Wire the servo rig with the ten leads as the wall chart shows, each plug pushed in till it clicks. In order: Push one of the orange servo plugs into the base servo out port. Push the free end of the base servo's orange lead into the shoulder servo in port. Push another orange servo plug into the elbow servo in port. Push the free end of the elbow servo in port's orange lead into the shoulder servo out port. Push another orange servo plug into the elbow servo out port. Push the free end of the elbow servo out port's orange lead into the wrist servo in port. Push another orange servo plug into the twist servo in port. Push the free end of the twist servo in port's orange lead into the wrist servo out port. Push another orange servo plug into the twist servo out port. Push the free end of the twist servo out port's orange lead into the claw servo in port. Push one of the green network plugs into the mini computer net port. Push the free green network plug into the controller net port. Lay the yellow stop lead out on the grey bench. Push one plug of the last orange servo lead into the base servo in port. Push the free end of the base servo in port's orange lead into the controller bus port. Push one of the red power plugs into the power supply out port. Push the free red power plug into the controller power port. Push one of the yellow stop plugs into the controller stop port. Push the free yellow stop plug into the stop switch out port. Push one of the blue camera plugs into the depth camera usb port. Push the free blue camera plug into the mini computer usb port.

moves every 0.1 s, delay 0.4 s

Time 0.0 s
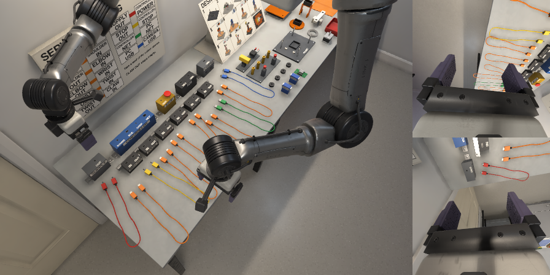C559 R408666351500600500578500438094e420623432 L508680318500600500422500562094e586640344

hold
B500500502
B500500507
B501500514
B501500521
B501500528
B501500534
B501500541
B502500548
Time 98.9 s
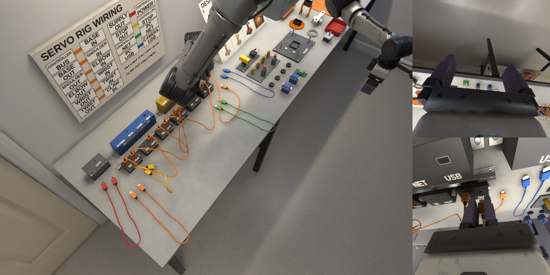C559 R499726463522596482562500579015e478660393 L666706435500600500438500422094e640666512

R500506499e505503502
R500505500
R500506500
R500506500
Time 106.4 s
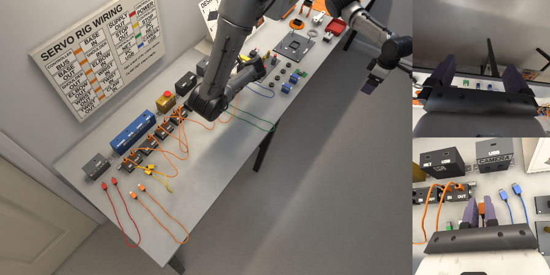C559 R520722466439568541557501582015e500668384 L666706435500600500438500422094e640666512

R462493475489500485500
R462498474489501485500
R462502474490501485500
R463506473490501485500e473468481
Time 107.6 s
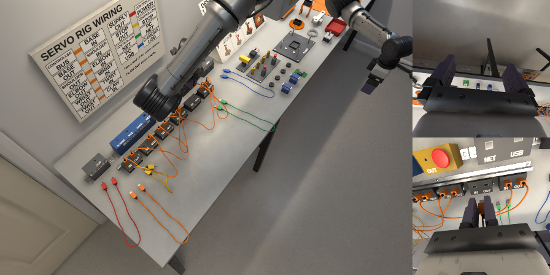C559 R482713441497600501561501579015e467639365 L666706435500600500438500422094e640666512

hold
hold
hold
hold
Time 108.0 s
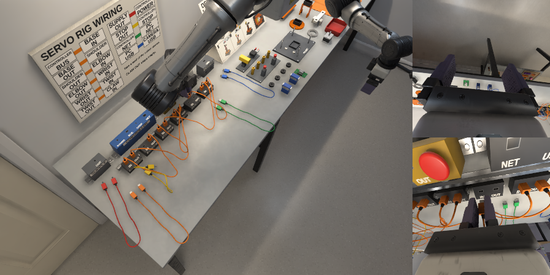C559 R479724438516598488562500579015e465642371 L666706435500600500438500422094e640666512

hold
hold
R499505501496500495500
R499510501491500490500
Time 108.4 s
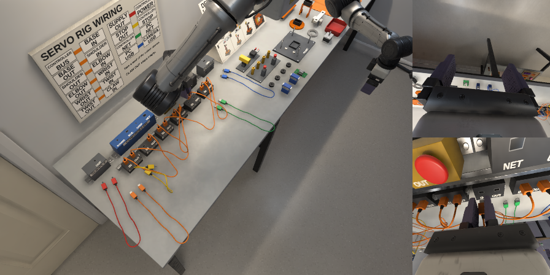C559 R479725438518598487562500579015e466642372 L666706435500600500438500422094e640665512

R498513503489500487500
R498512503490500488500
R499509501494500492500
R499506500
R500505499
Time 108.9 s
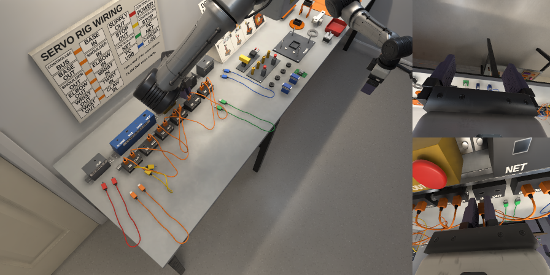C559 R479727438524595481562500579015e465644375 L666706435500600500438500422094e640665512

R500506500
R501506500
R500506500
R501508500
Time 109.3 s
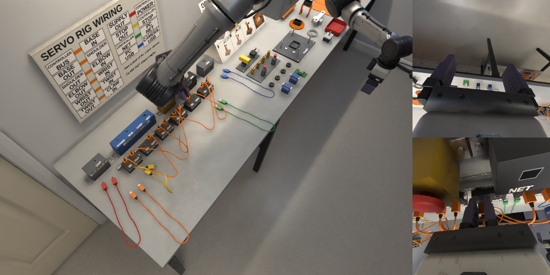C559 R478731439535589472562500579015e465647382 L666706435500600500438500422094e640665512

R501508500
R501506500
hold
hold
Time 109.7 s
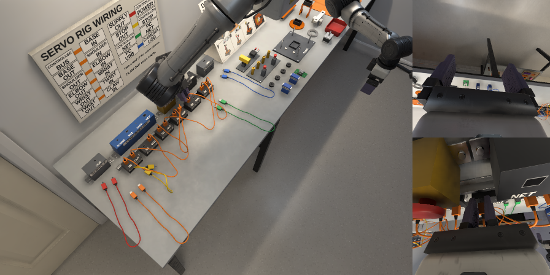C559 R478732439536589472562500579015e466647383 L666706435500600500438500422094e640665512

R501502500501500501514
R501501500501500501507
R501500500
hold
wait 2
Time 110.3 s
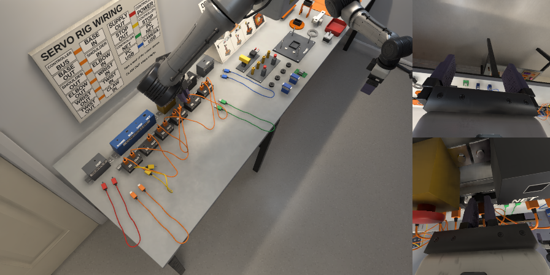C559 R478733439536589471562500579015e466648384 L666706435500600500438500422094e640665512

hold
hold
R500497500502500502500
R499492500503499504500
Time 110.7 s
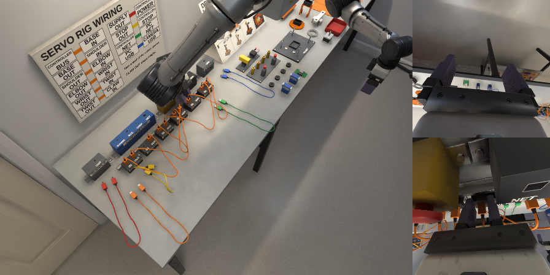C559 R478733439535589472562500579022e466648383 L666706435500600500438500422094e640666512

R499484499506499509500e499492481
R499478500509499514500e499489475
R500473500510499516500e499485472
R501471500511498515500e499485474
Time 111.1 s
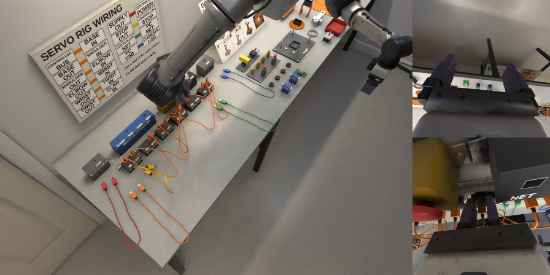C559 R478733439533591474562500579022e466647383 L666706435500600500438500422094e640665512

R507472500511498515500e502487475
R514476499510498516522
R521481498510499516500
R524486498511499516500
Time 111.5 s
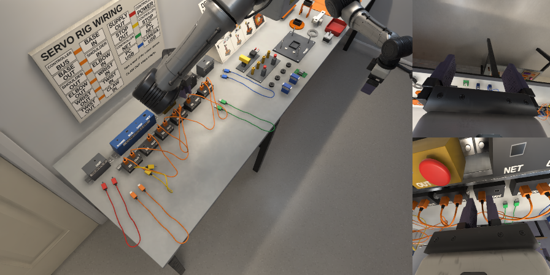C559 R478723439516598486560502580022e465643374 L666706435500600500438500422094e640666512

R526489497511499516500
R528492497510498516500
R528495498510498515500e525514489
R528498498511499516500
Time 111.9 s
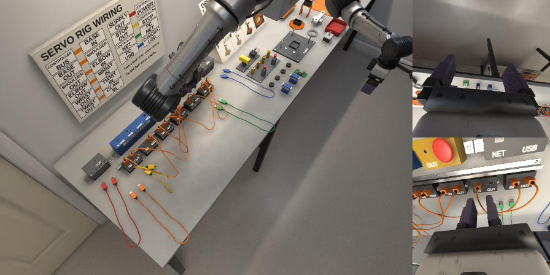C559 R484713438493600502558503581024e467639364 L666706435500600500438500422094e640666512

R528500497511499516500
R528502496511498516500
R527506497511498516500
R526509497511499516500
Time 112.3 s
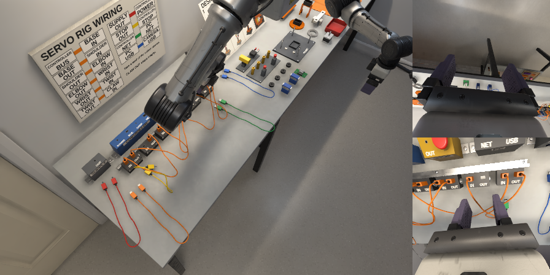C559 R497710437468593518555502583044e478644358 L666706435500600500438500422094e640666512

R522512498510499516500
R517513498510499516500
R510511498509499514500
R505507498507499511500
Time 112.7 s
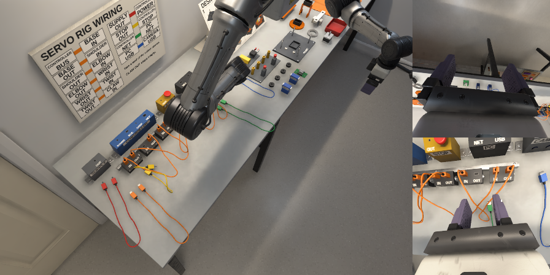C559 R507712436450582529553501585044e487649356 L666706435500600500438500422094e640666512

R501503500504499506500
hold
hold
hold
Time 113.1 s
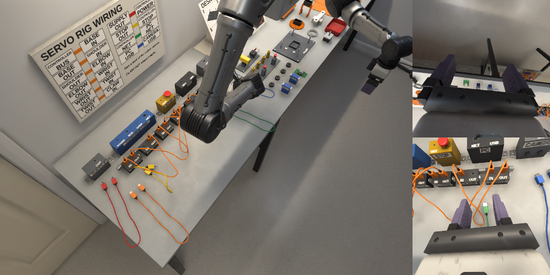C559 R513716435434565539551501586044e497655356 L667706435500600500438500422094e640666512

hold
R503504504503500506481
R506508509507500512500
R508515509509500514500
R506521506508500514500
R502526502505500509500
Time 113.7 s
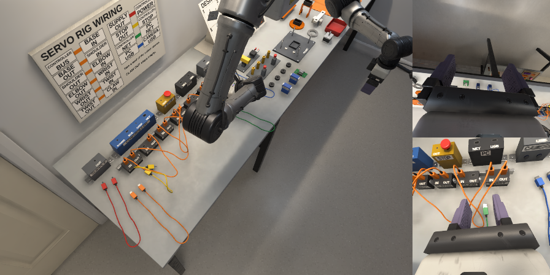C559 R514717435432562540551500586044e499656357 L666706435500600500438500422094e640666512

R501526501
R500523499
R499519498e507504505
R498512496
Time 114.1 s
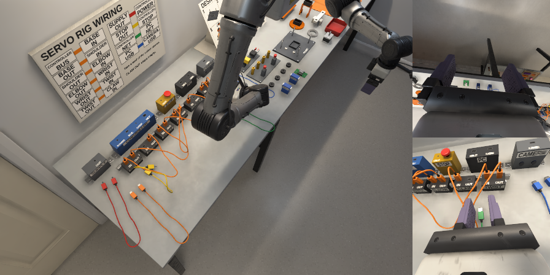C559 R516723438422544545551500586025e506662363 L666706435500600500438500422094e640666512

R497506493
R495503492
R495503493
R497502496
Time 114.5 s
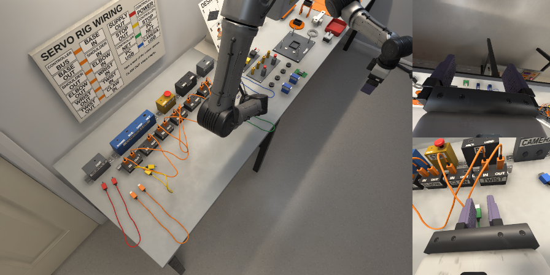C559 R516732438421540546551500586025e509665367 L666706435500600500438500422094e640666512

hold
hold
hold
hold
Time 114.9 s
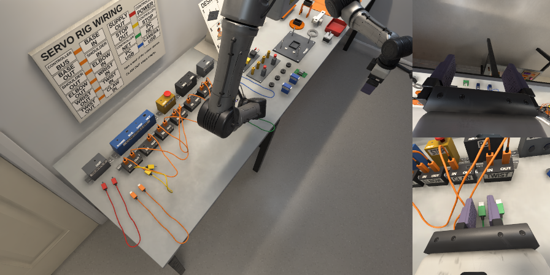C559 R514734435421541546551500586025e509664366 L666706435500600500438500422094e640666512

R500501500
R500503499
R500504499
R500504500
R500507500
R500510500
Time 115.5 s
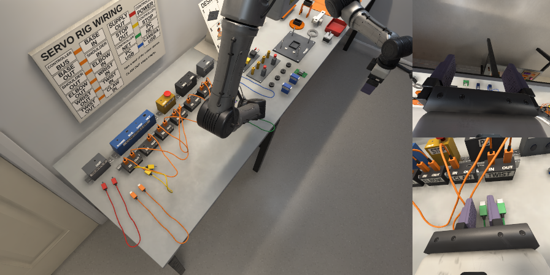C559 R514735434421541546551500586025e509664366 L666706435500600500438500422094e640666512

R500508500
hold
hold
R500500499500500500475
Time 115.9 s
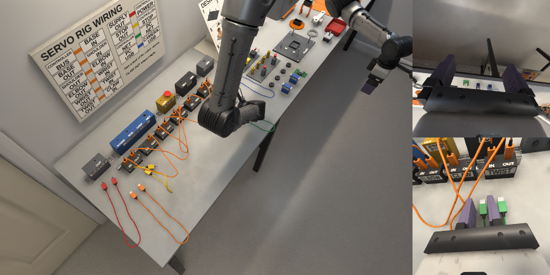C559 R514738434421541546551500586025e509664367 L666706435500600500438500422094e640666512

hold
hold
R500500500
hold
hold
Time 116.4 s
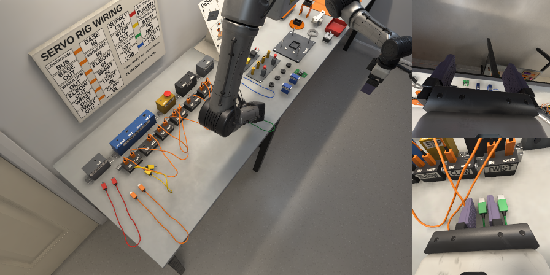C559 R514739434421541546551500586025e510665368 L666706435500600500438500422094e640666512

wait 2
R503498499
R505495497
R506492496
R504490497
R502488499499500498500
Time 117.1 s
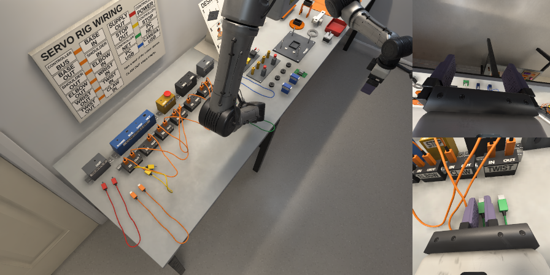C559 R514739434421541546551500586015e510665368 L666706435500600500438500422094e640666512

R500485501497501496500
R499476501494501492500
R498466501492502488500
R497458501490502485500
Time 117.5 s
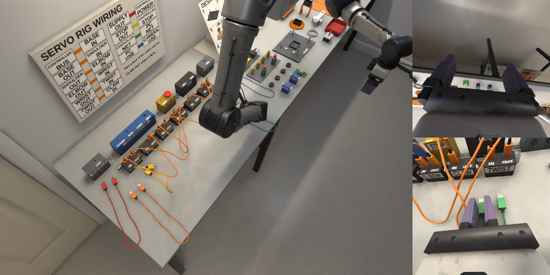C559 R516736433421541546551500586015e510664366 L666706435500600500438500422094e640666512

R497454502490502485500
R497453503490501486500
R495455504490501486500
R483463510490501485500
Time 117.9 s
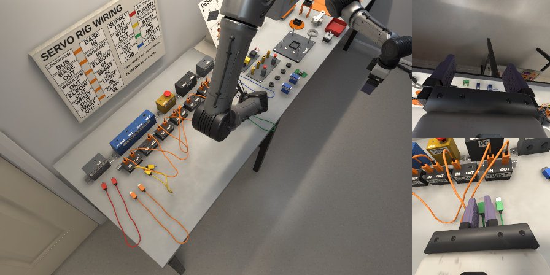C559 R516726433427553544552501585015e504659360 L666706435500600500438500422094e640666512

R470471517490501485500e471490506
R462482523490502485500e468492513
R459489525490502485500e466492519
R458496526490501485500
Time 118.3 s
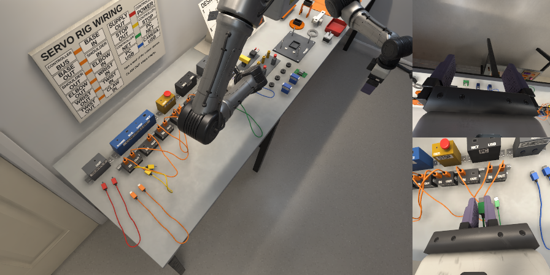C559 R514705434444576534554502584015e492651354 L667706435500600500438500422094e640666512

R457500526490501485500
R457505526490502485500
R458508525490502485500e475494527
R460513524490501485500e480498528
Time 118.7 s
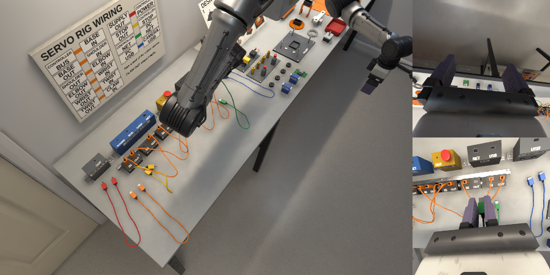C559 R501698443460588525557503582015e482648359 L666706435500600500438500422094e640666512

R463519523491501484500e484501530
R472528517491501484500e490505529
R484533510490501485500e497508527
R495529504491501488500
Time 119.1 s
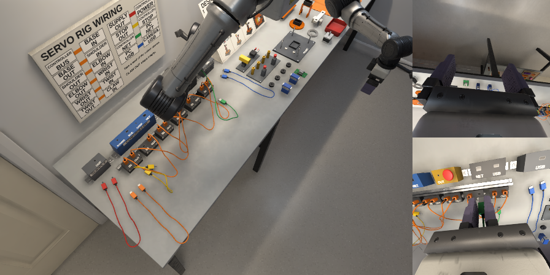C559 R483700453480597511559503581015e469645370 L666706435500600500438500422094e640666512

R499519501494501491500
R500510499497501495500
hold
hold
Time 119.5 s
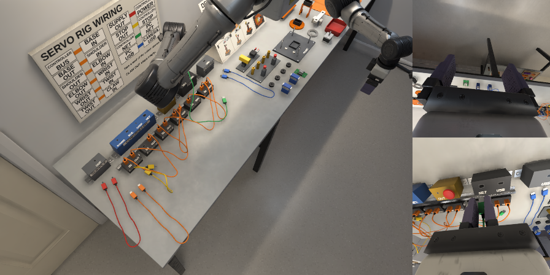C559 R471711461503600497561501579015e465647382 L666706435500600500438500422094e640666512

hold
hold
hold
hold
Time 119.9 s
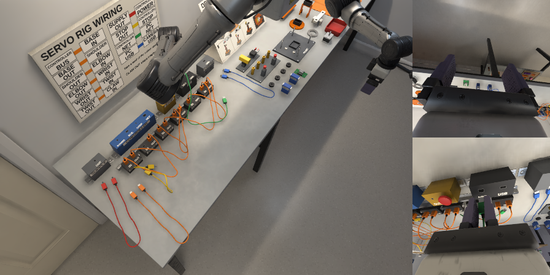C559 R470716461511599491562500579015e465648386 L666706435500600500438500422094e640666512

hold
R498505501495500494500
R497510502491500489500
R496512503490500487500
R498512502490500488500
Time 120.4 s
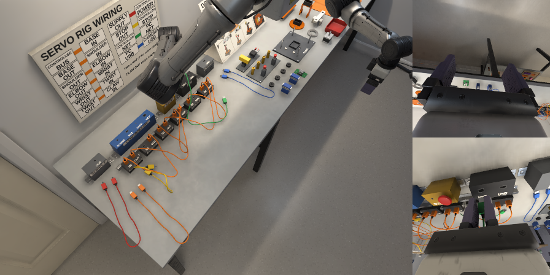C559 R470716461511599491562500579015e465648386 L666706435500600500438500422094e640666512

R499509501494500492500
R500507501
R499506500
R500507499500500500500
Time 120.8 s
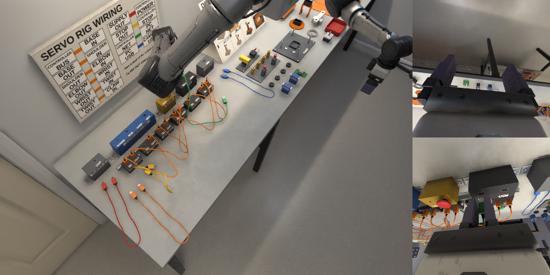C559 R469721462527594478562500579015e464650395 L666706435500600500438500422094e640666512

R500507500
R500508500e505505502
R500509500
R500509500
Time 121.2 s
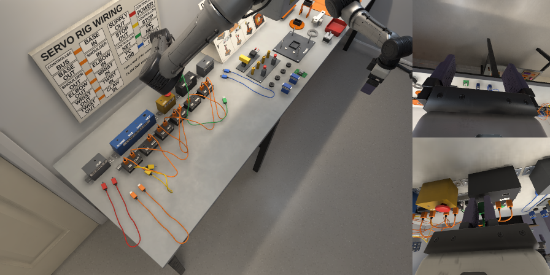C559 R469723462530593477562500579015e465650397 L666706435500600500438500422094e640666512

R500508499
hold
hold
R500503499500500501515
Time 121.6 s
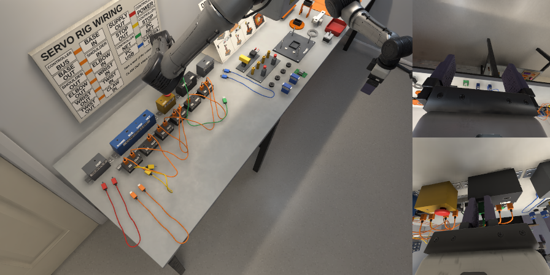C559 R469726462530592476562500579015e466652398 L666706435500600500438500422094e640666512

R500501499500500501507
R500500499
hold
hold
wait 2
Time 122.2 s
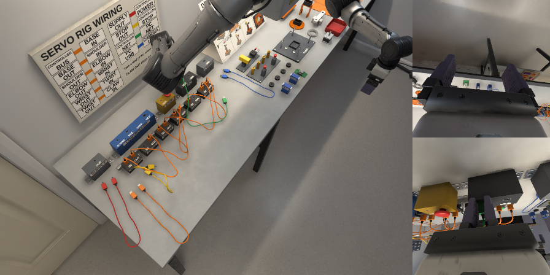C559 R469726462531592476562500579015e466652399 L666706435500600500438500422094e640666512

R500496501502501502500
R501490501505502503500
R501480501509504506500
R501472501513507508500
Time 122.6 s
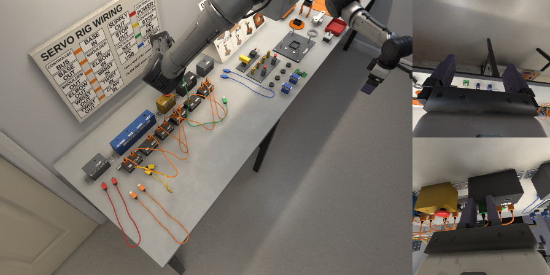C559 R469726462530592476562500579022e466652398 L666706435500600500438500422094e640666512

R505468499515508509500e496488469
R511468497516508510500e499489467
R521474494516508510500e503491467
R529481492515509510522e507493468
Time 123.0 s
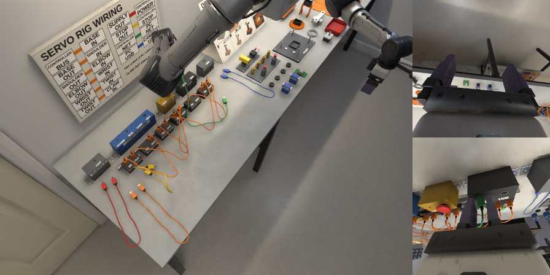C559 R469720462523596484565497576022e465650394 L666706435500600500438500422094e640666512

R534488491515509509500e511496470
R536492490515508509500e513498471
R535495489516508509500e516499471
R535496489516508510500e518500472
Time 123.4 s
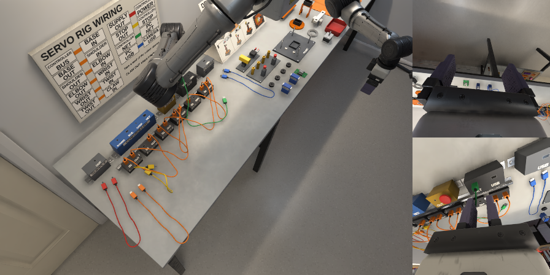C559 R477707460507600507576491564022e465645378 L666706435500600500438500422094e640666512

R536498489516508510500e521500473
R537500489515508510500e523501474
R535502489515508510500e525501475
R535504488516508510500e527501475
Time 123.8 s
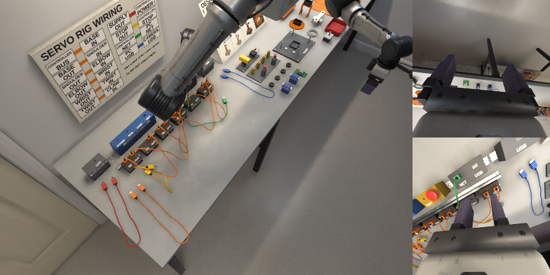C559 R490705456497596526584488554042e469644368 L666706435500600500438500422094e640666512

R534506488516509510500e528501476
R534508488515509510500e530502478
R529511491516508510500
R525514492516508509500
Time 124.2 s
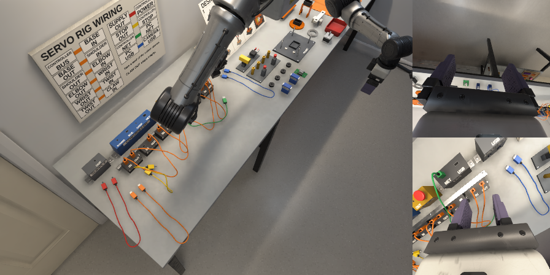C559 R504705452488587548591490541044e478644358 L666706435500600500438500422094e640665512

R516513494513507508500
R508509496510505507500
R502505499506503504500
hold
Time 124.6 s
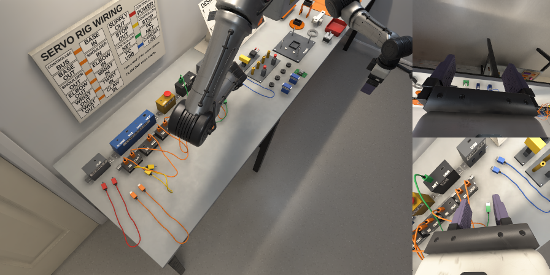C559 R518709447484572568596496528044e490645348 L666706435500600500438500422094e640666512

hold
hold
hold
R499508500507500502481
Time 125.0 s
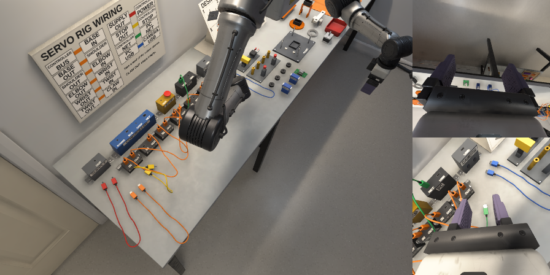C559 R521712445483562577598500521044e498645345 L666706435500600500438500422094e640666512

R499518499513499503500
R502529497515500503500e518512506
R501535497514500503500e505517517
R499535499511500503500
R500532500
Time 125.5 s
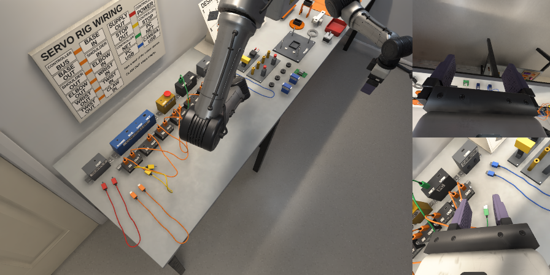C559 R521713446483559579598500521044e499646344 L666706435500600500438500422094e640666512

R502529500
R500526500
R499519500
R500513500
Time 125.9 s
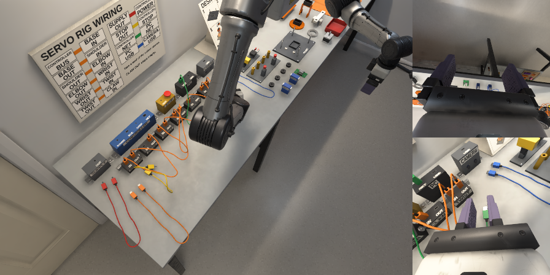C559 R521726445480542589598500522025e503652349 L666706435500600500438500422094e640666512

R500507499
R500503500
R500501500
R500500500500500500475
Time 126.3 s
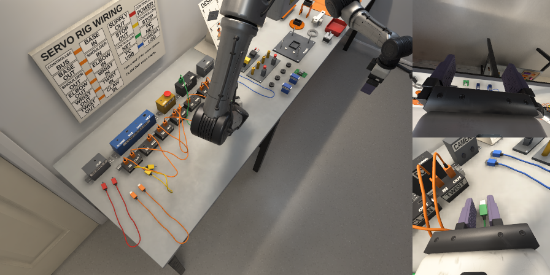C559 R521737445480541589598500522025e504657356 L666706435500600500438500422094e640666512

hold
hold
hold
hold
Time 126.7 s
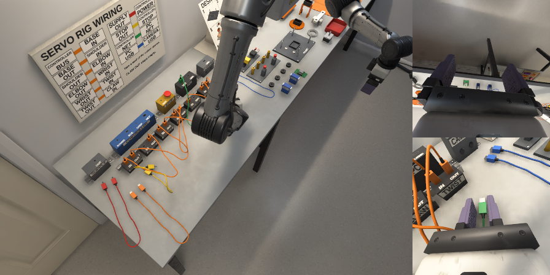C559 R521739445480541589598500522025e505658357 L666706435500600500438500422094e640666512

hold
hold
hold
R500494500499500499500
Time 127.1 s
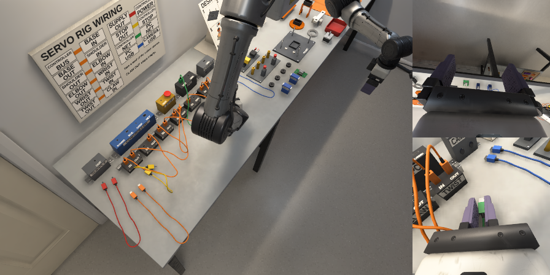C559 R521739445480541589598500522015e505658357 L666706435500600500438500422094e640666512

R499486501496498497500
R498473501492496495500
R499461501489494493500e516481469
R499454501489494493500
R499454501491494494500
R495453502490494494500
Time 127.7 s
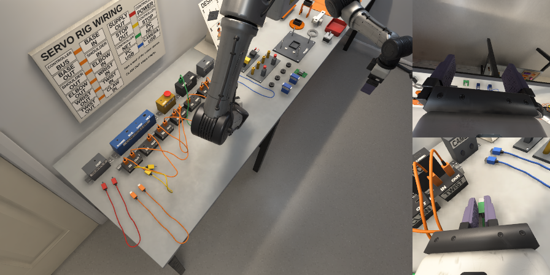C559 R521735445479545587597498524015e505655352 L666706435500600500438500422094e640666512

R493451501488494492500
R483457495487494491500
R467469488487494492500
R452481484487494492500
